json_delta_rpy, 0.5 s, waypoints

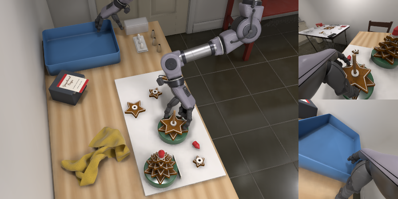R 621 41 53, 0 0 -100, 100 0 0, 96, tips 15 -12 123, 26 105 124, 5 106 125, -16 106 122, -40 102 103. L 351 631 67, 31 34 -89, 82 -57 6, 48, tips 15 -2 125, 24 -88 126, 5 -43 69, -11 -41 61, -27 -38 55. Base. Camera 486 1317 1062, -3 -62 -78, -100 5 -1

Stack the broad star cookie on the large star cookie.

{"right": {"position": {"x": 0.0, "y": -0.1, "z": 0.0}}, "left": {"position": {"x": 19.4, "y": -41.3, "z": 33.6}, "rotation": {"roll": -0.5, "pitch": 0.4, "yaw": -7.0}, "grip": 0.44, "thumb": {"thumb_x": -0.1, "thumb_y": -4.5, "thumb_z": 0.0}, "index": {"index_x": 0.0, "index_y": 3.7, "index_z": 0.0}, "middle": {"middle_x": 0.0, "middle_y": 0.0, "middle_z": 5.0}, "ring": {"ring_x": 0.0, "ring_y": 0.0, "ring_z": 5.0}, "little": {"little_x": 0.0, "little_y": 1.0, "little_z": 4.0}}, "base": {"forward": 0.0, "left": 0.1, "turn_left": 0.0}}
